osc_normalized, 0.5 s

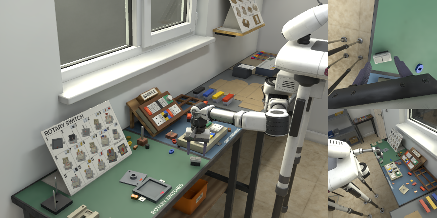R 516 286 71, 0 0 -100, 94 35 0, 63. Base. Camera -41 1643 971, 44 -80 -42, -87 -49 3

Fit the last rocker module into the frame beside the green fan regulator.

[0.006, 0.000, -0.162, 0.015, 0.014, 0.014, -0.15, 0.000, 0.000, 0.000]
